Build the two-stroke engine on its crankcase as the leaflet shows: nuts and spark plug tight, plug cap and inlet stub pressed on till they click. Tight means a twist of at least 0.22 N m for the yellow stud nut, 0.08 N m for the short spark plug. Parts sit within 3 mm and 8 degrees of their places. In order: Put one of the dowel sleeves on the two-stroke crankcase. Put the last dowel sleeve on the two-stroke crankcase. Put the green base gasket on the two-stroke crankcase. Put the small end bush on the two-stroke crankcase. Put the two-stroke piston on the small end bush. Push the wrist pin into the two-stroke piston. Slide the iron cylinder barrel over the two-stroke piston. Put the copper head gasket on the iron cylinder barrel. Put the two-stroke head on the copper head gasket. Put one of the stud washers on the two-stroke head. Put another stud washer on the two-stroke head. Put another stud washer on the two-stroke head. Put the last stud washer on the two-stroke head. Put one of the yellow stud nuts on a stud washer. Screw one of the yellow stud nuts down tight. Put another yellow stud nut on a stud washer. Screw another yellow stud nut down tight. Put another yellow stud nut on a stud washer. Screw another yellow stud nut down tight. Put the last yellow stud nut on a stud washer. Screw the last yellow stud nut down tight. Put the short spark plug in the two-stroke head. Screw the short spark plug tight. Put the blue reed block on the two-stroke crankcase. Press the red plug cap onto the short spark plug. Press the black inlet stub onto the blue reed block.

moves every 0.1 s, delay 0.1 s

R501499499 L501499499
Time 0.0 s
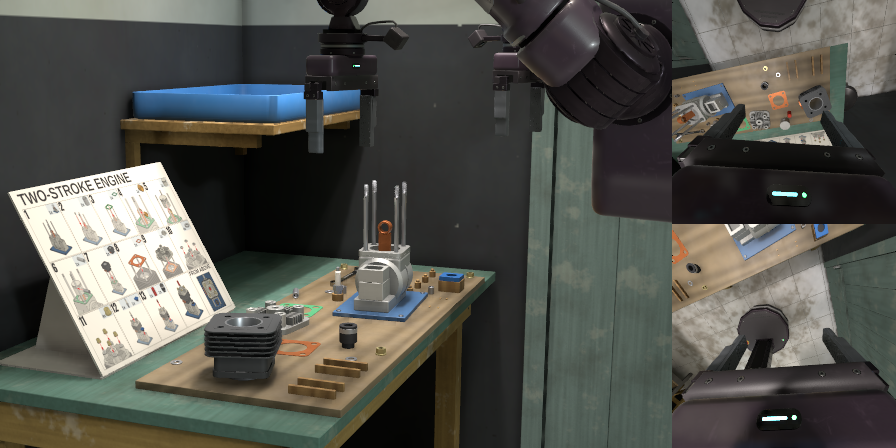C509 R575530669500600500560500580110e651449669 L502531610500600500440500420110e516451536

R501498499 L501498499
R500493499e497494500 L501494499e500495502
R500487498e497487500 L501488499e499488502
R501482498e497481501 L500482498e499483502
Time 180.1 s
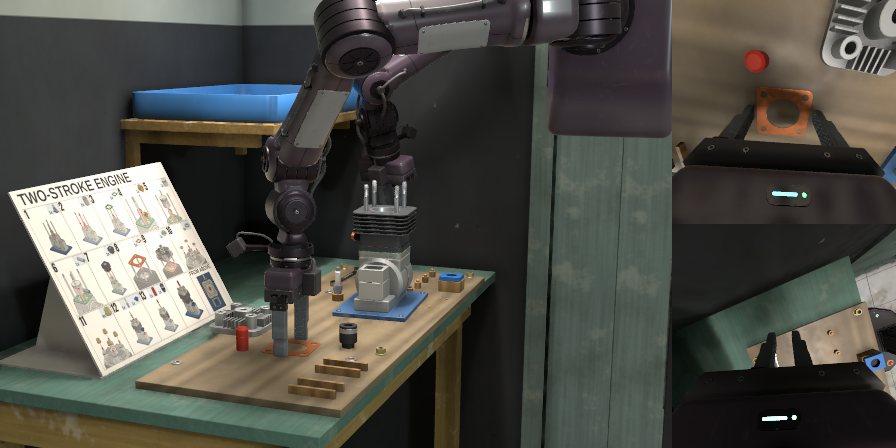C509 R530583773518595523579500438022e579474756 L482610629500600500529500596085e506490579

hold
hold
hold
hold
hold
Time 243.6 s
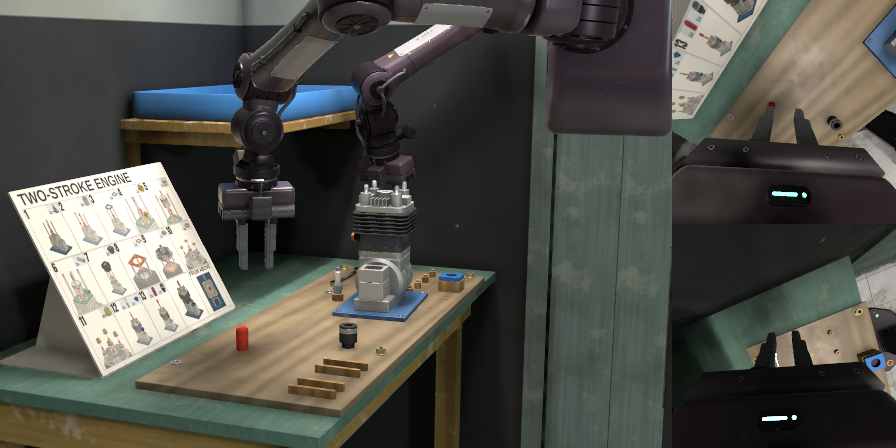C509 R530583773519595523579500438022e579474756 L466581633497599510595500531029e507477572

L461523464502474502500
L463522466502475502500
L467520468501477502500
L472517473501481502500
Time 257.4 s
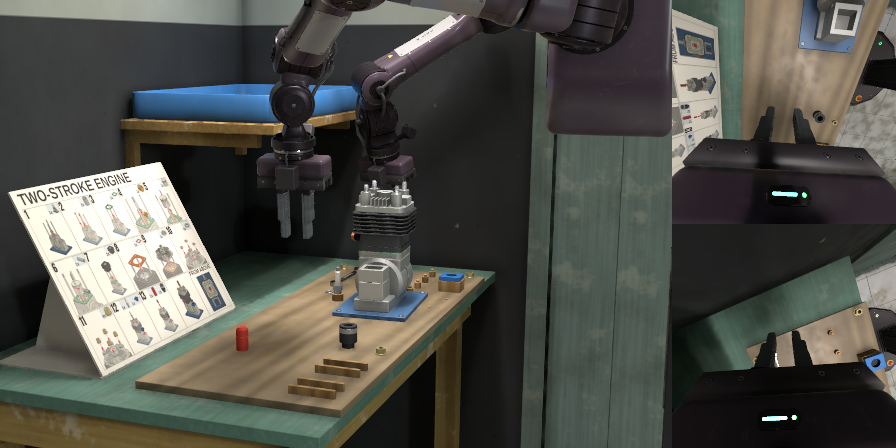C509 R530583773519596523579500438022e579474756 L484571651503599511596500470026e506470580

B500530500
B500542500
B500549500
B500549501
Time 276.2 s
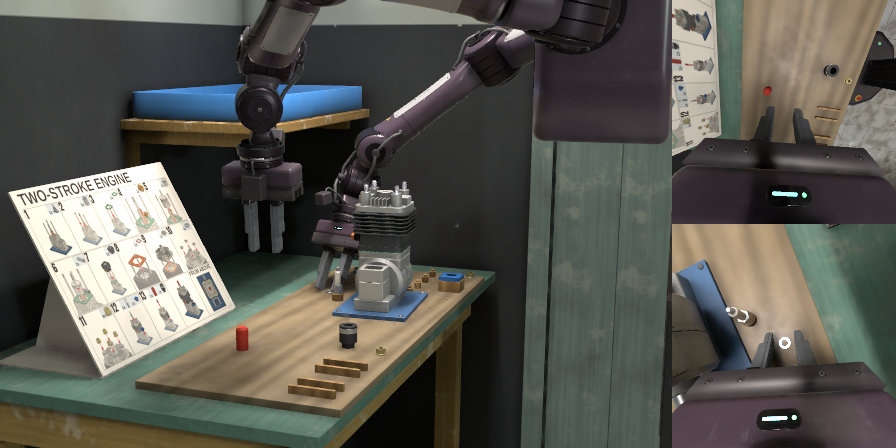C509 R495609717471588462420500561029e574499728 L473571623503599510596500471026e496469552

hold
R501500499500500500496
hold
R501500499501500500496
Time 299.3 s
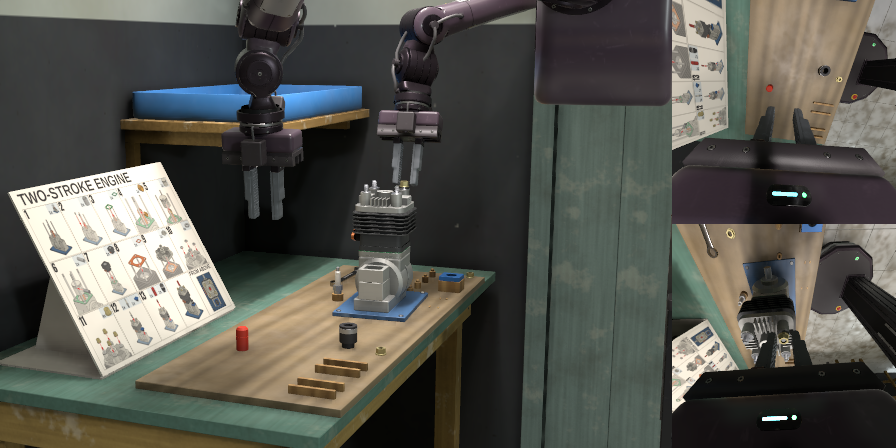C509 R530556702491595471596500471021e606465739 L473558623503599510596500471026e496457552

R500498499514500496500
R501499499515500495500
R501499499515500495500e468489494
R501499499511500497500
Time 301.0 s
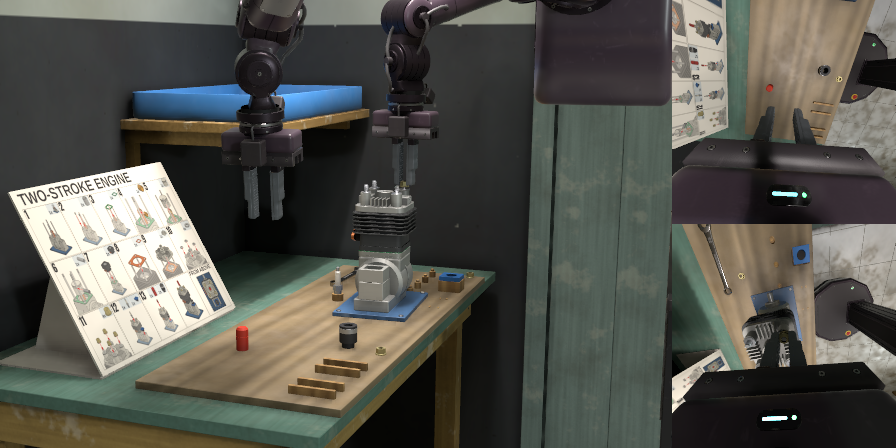C509 R530556702500600500586500450012e590461736 L473558623503599510596500471026e496457552

R501499499500551500500e498502500
R501499499500551500500
R501499499500550500500
R501499499500551500500
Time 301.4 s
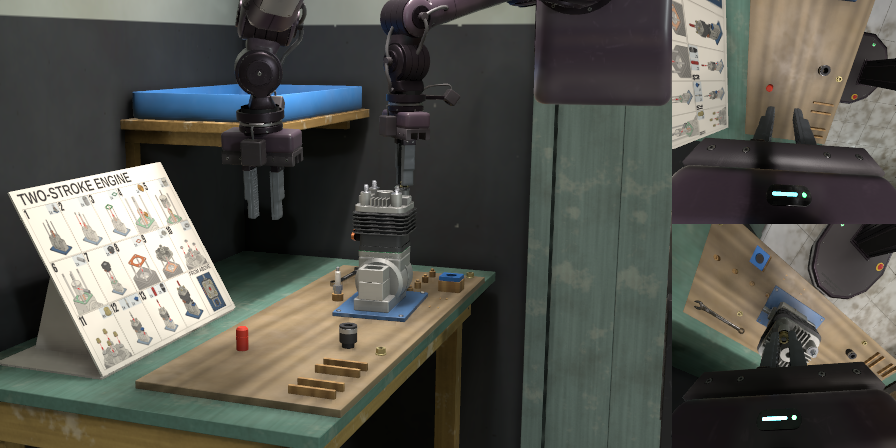C509 R530556702500600500525500403012e591463736 L473558623503599510596500471026e496457552

R501499499500551500500e497503499
R501499499500551500500e495495498
R501499499500550500500
R501499499500550500500e495499498
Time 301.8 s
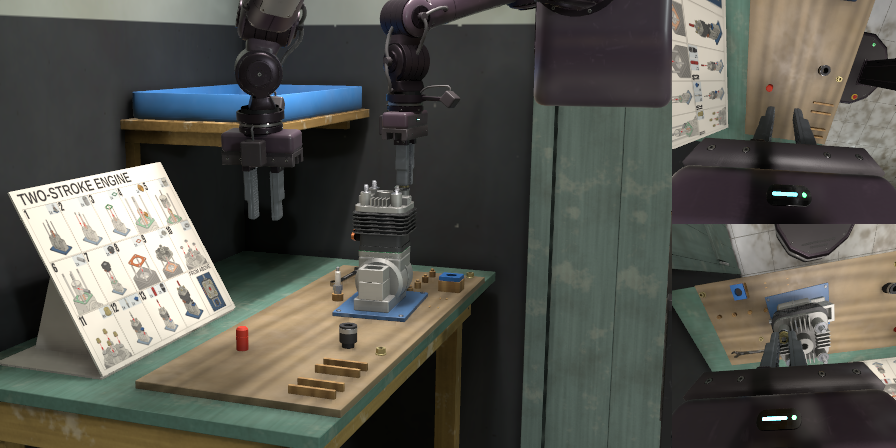C509 R530556702500600500450500414012e591464737 L473558623503599510596500471026e496457552

R501499499500551500500
R501499499500551500500
R501499499500551500500e498500500
R501499499500551500500e495494498
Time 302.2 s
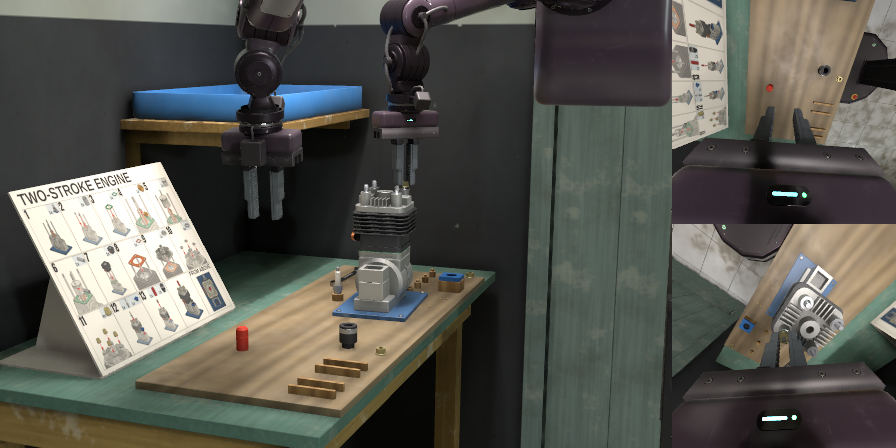C509 R530556702500600500406500465012e591464737 L473558623503599510596500471026e496457552

R501499499500539500510
R501499499500518500509
hold
hold
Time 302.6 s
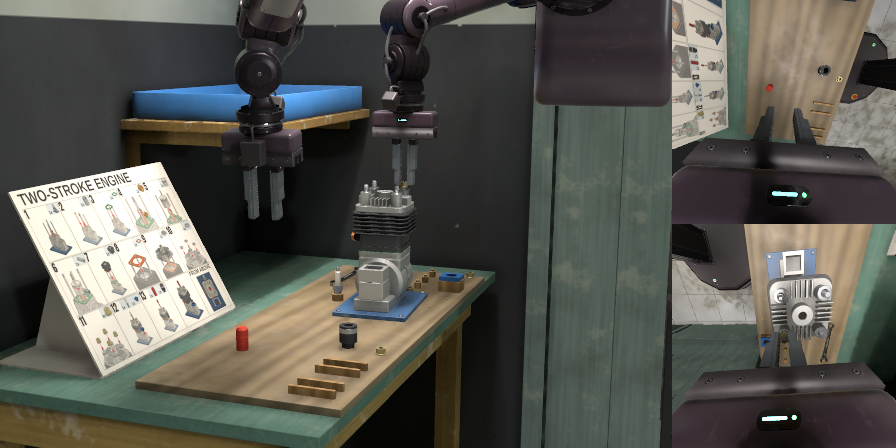C509 R530556702500600500404500529012e591463736 L473558623503599510596500471026e496457552

hold
hold
R501499499500498500500
R501499499500494500500
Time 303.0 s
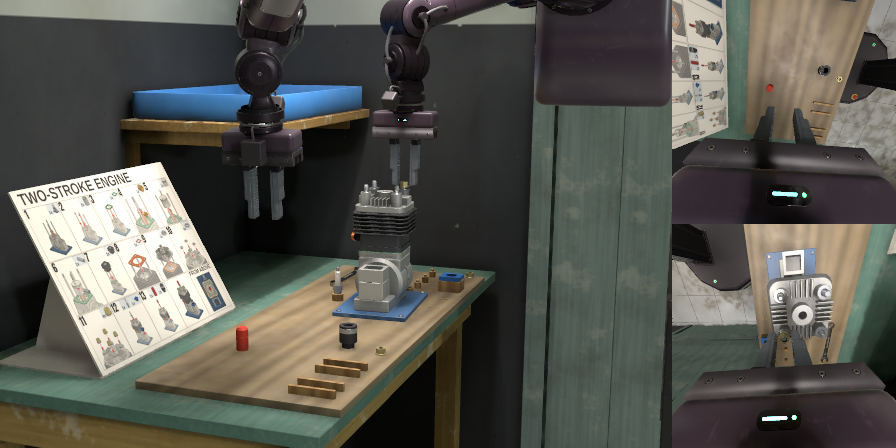C509 R530556702500600500404500529021e591463736 L473558623503599510596500471026e496457552

R501499499500492500500
R501500499500491500500
R501500499500482500500
R501499499500466500500
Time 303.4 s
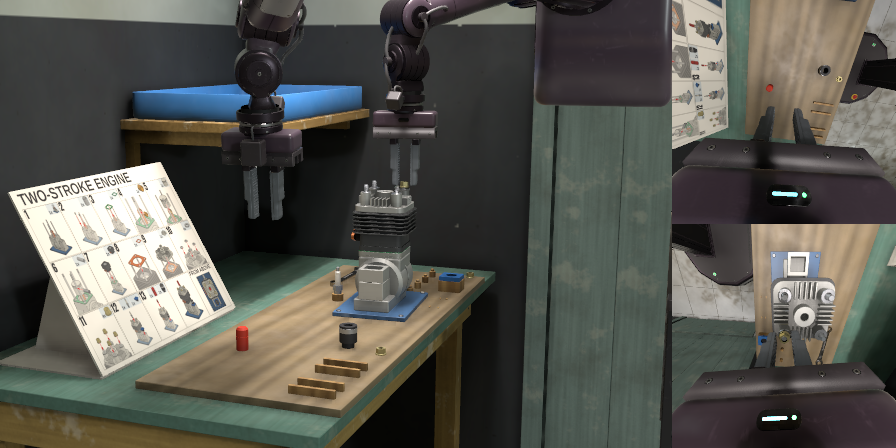C509 R530556702500600500402500518021e591463737 L473558623503599510596500471026e496457552

R501499499500455500500e496494499
R501499499500452500500
R500499498500451501500
R501499499500452501500
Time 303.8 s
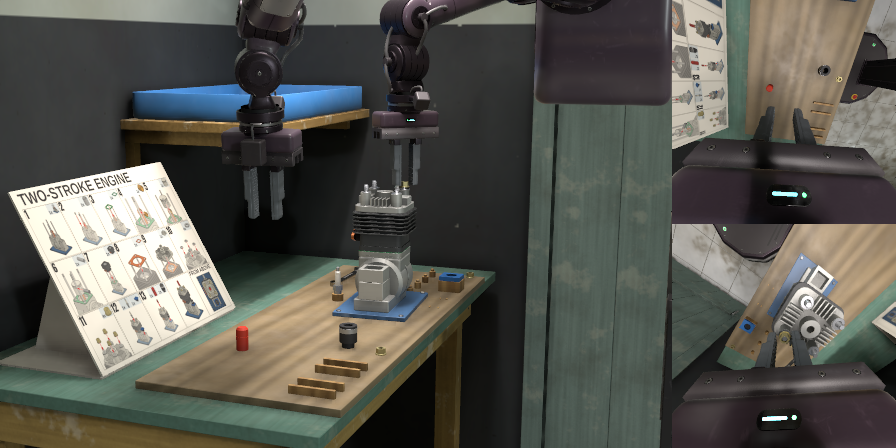C509 R530556702501600500406501466021e590462736 L473558623503599510596500471026e496457552

R501499499500452500500e495495498
R501499499500451500500
R501499499500451500500
R501500499500452500500e497494499
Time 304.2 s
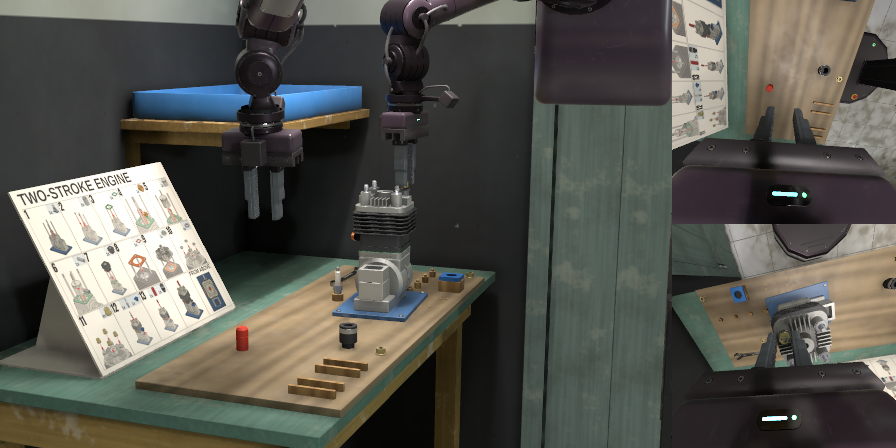C509 R530556702500600500463500407021e590460736 L473558623503599510596500471026e496457552

R501500499500452501500
R501499499500451501500
R501499499500452500500e494493497
R501499499500452500500
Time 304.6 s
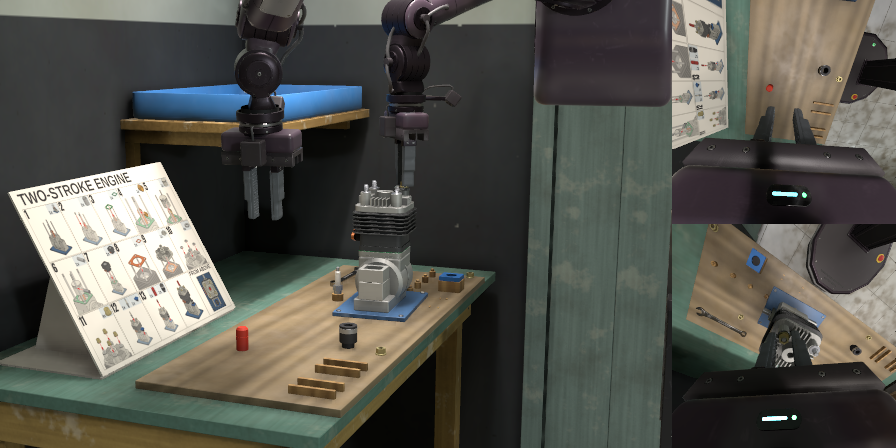C509 R530557702500600500537500407021e590458736 L473558623503599510596500471026e496457552

R500499499500451500500
R501499498500451500500
R501499499500463500500
R501499499500483500500
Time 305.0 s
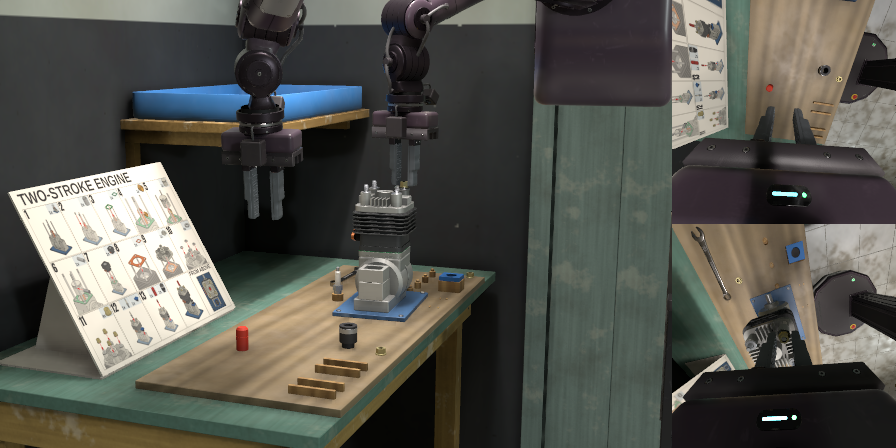C509 R530556702500600500590500457021e589456735 L473558623503599510596500471026e496457552

hold
hold
R501499499500500500479
hold
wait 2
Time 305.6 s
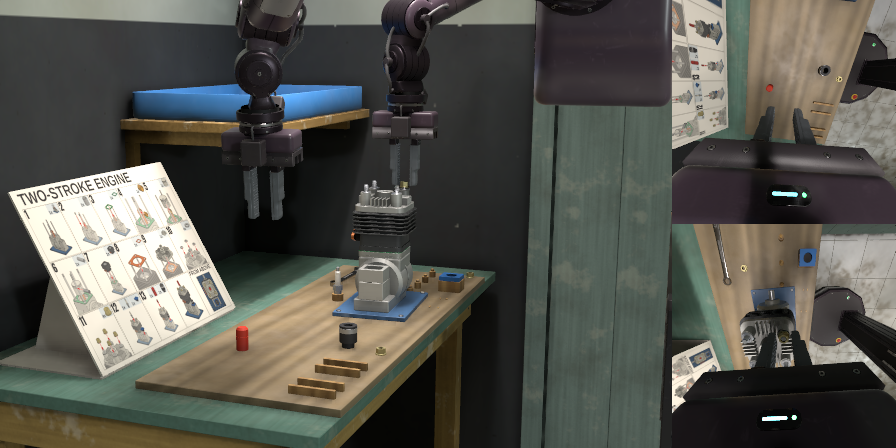C509 R530556702500600500596500472021e588455735 L473558623503599510596500471026e496457552

hold
hold
hold
hold
R501499499501512500500
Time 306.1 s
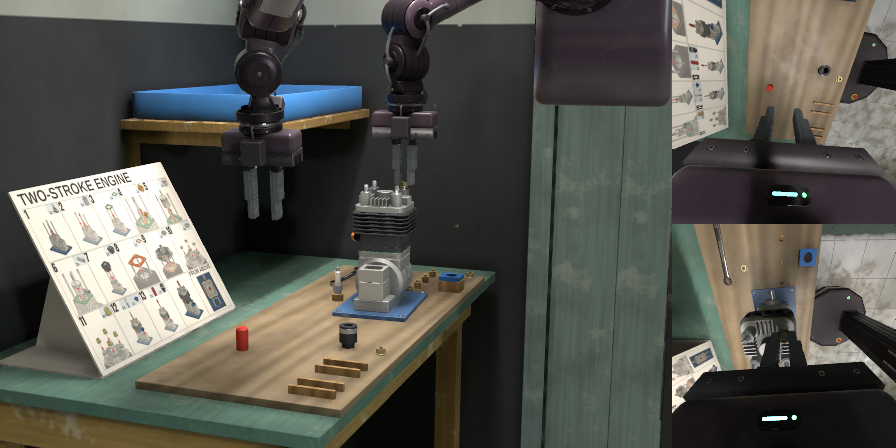C509 R530556702500600500596500471012e589455735 L473558623503599510596500471026e496457552

R501499499501533500500e497502500
R501499499500547500500
R501499499500550500500e498502500
R501499499500550500500
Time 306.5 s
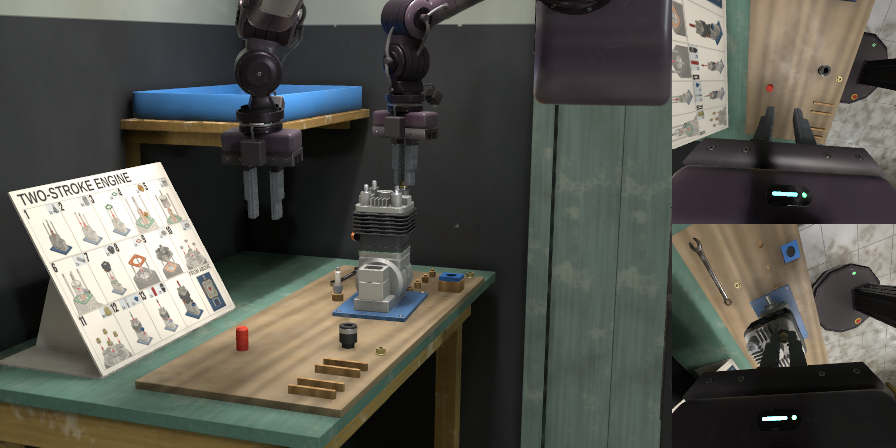C509 R530556702500600500575500434012e589457735 L473558623503599510596500471026e496457552

R502499499500551500500
R502499499500551500500
R502499499500551500500
R502499499500551500500e497502499
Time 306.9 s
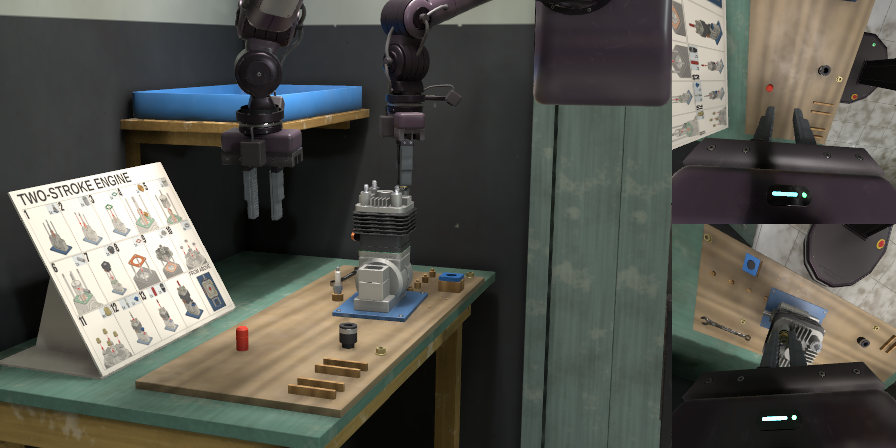C509 R530556702500600500506500400012e589459736 L473558623503599510596500471026e496457552

R502499499500551500500
R502499499500550500500
R502499499500550500500
R501499498500551500500
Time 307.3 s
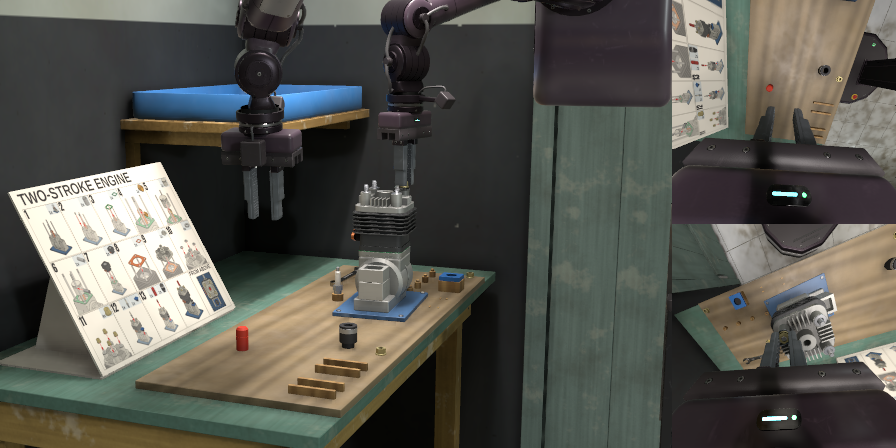C509 R530557702500600500434500425012e590461736 L473558623503599510596500471026e496457552

R501499498500551499500e496502500
R501499498500551500500
R501499498500551500500
R501499498500539500500
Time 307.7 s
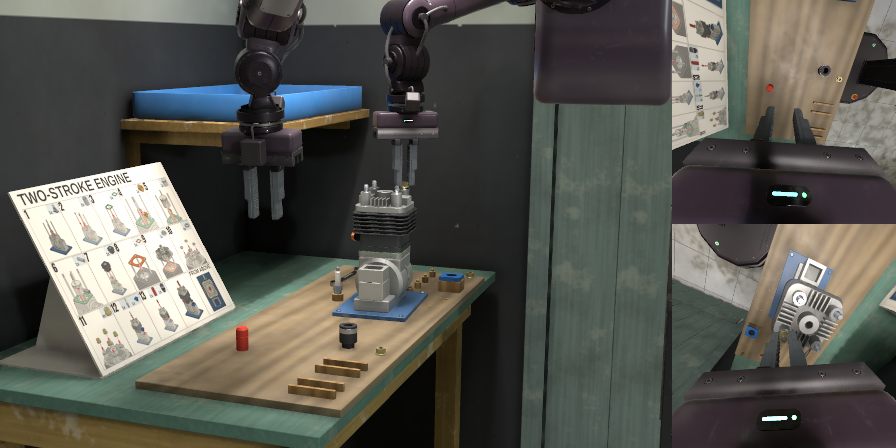C509 R530557702500600500400500494012e590463736 L473558623503599510596500471026e496457552

R501499498500518500500
hold
hold
hold
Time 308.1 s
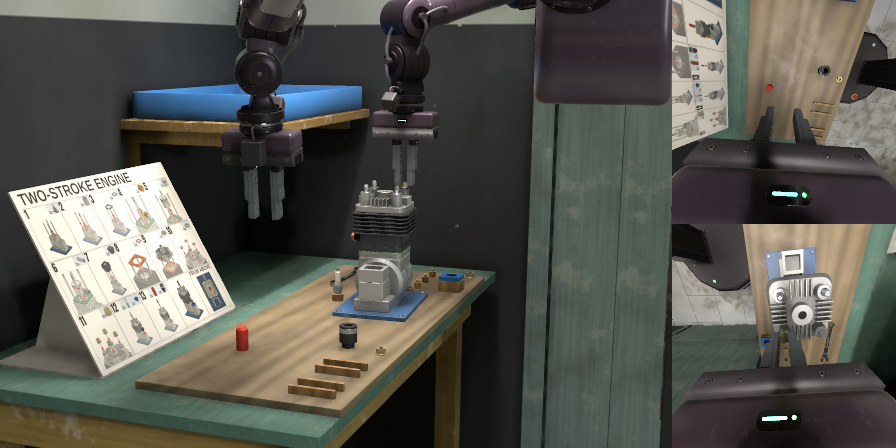C509 R530557702500600500404500529012e591464737 L473558623503599510596500471026e496457552

hold
hold
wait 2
R501499498500520500500e498498500
R501499498500541500500
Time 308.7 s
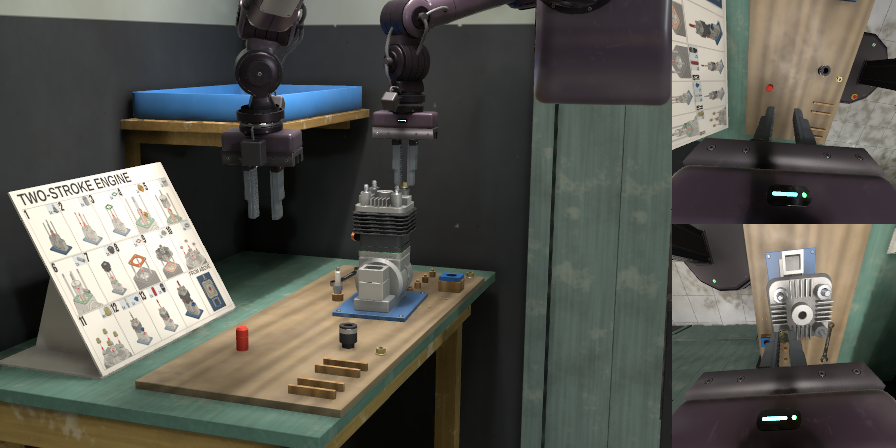C509 R530557702500600500406500533012e591464737 L473558623503599510596500471026e496457552

R501498498500547500500
R501498498500547500500
R501498498500547500500e495495498
R501498498500547500500
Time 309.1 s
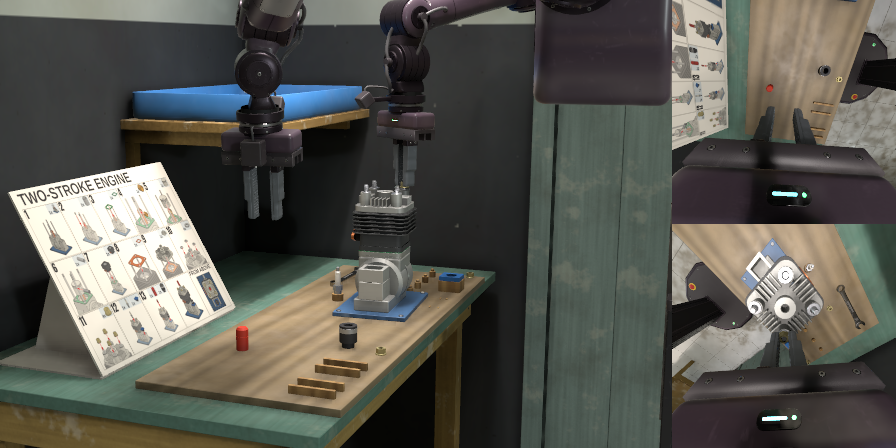C509 R530557702500600500443500582012e591465737 L473558623503599510596500471026e496457552

R501498499500547500500e497500499
R501498499500548500500
R501498499500548500500
R501498499500544500510e498501500
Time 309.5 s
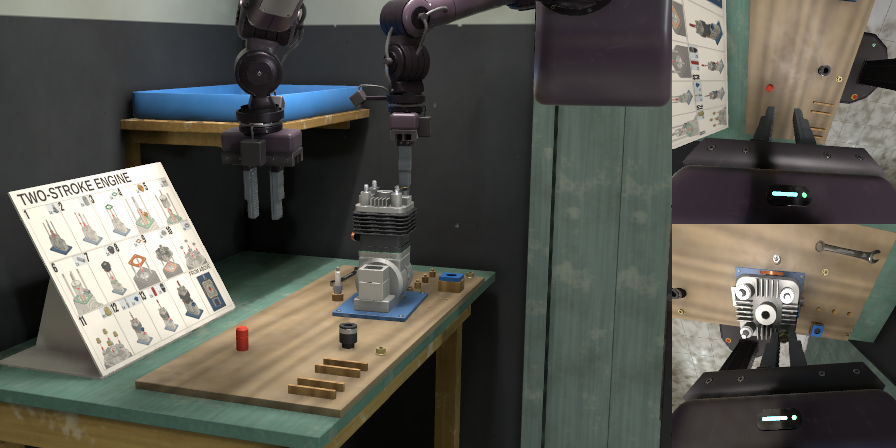C509 R530557702500600500513500599012e591464737 L473558623503599510596500471026e496457552

R501498499500527500509
hold
hold
hold
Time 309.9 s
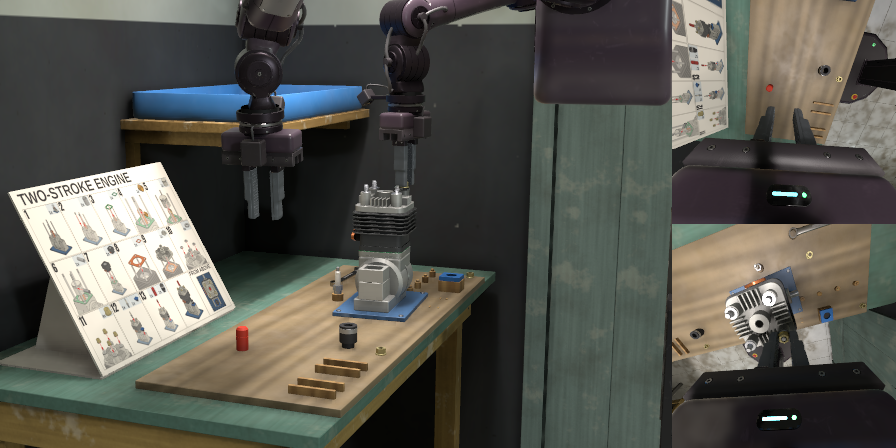C509 R530556702500600500553500585021e591465737 L473558623503599510596500471026e496457552

hold
hold
R501500499500496500500
R501500499500492500500
R501500499500491500500
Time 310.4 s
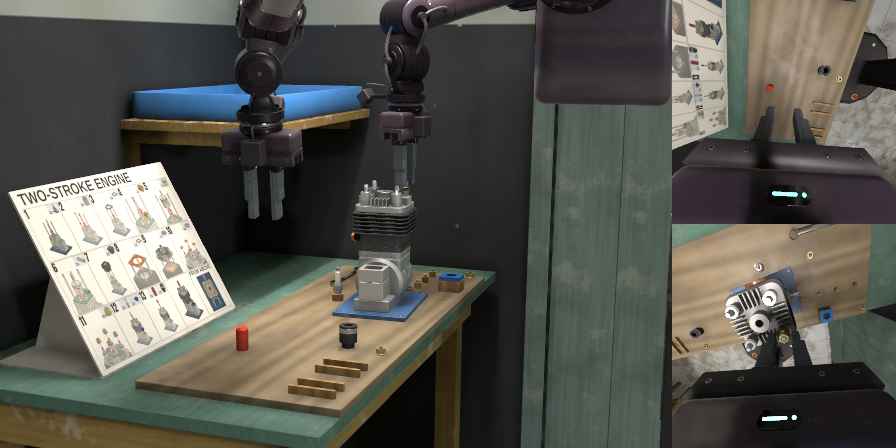C509 R530556702500600500551500586021e591465737 L473558623503599510596500471026e496457552

R501500499500488500500
R501500498500474500500
R501499498500458500500
R501499499500451500500e498494500
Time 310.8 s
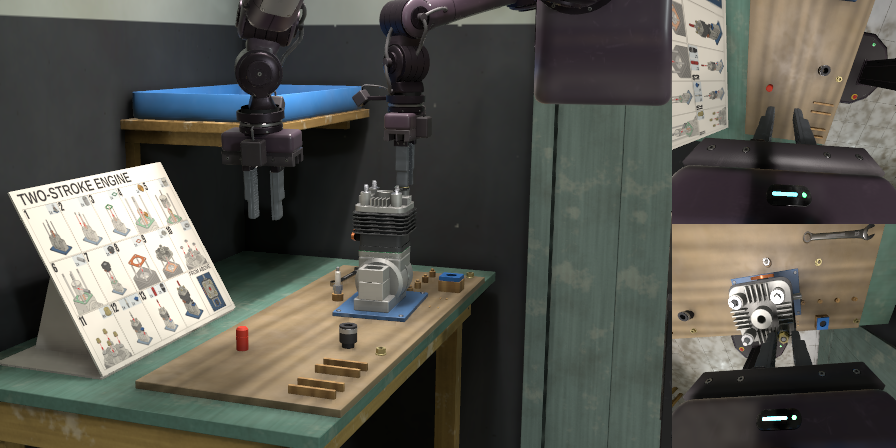C509 R530557702500600500534500594021e591465737 L473558623503599510596500471026e496457552

R501499499500449500500
R500498499500449500500
R500499499500450500500e496495499
R501499499500450501500
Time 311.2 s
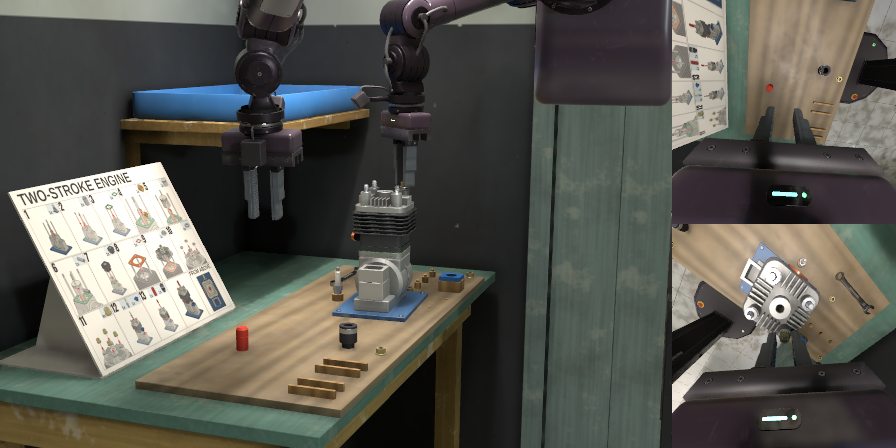C509 R530557702500600500452500588021e590463736 L473558623503599510596500471026e496457552

R501499499500449501500
R501499499500449500500e495494498
R501499499500449500500
R501499499500449500500
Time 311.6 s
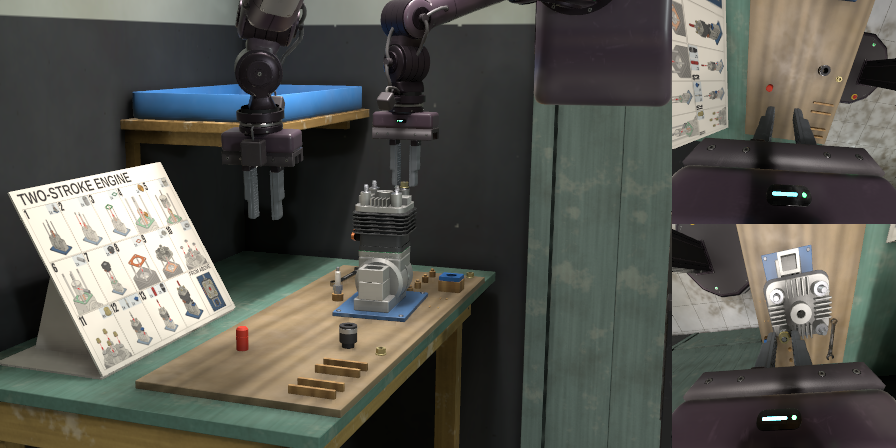C509 R530557702500600500404500528021e590461736 L473558623503599510596500471026e496457552

R501499499500450500500
R501499499500450500500e495494498
R501500499500449501500
R501499499500449501500
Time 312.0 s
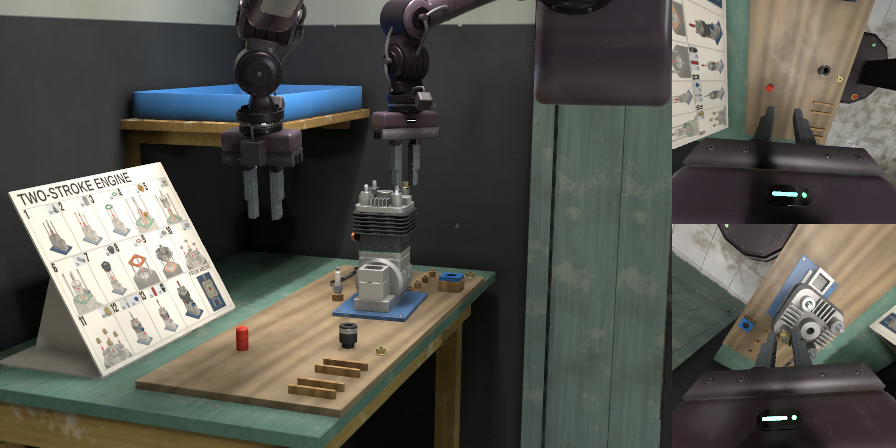C509 R530557702501600499412500453021e589459736 L473558623503599510596500471026e496457552

R501499499500450500500e495494498
R500499499501449500500
R501499499500449500500
R501499498500450500500e496494498
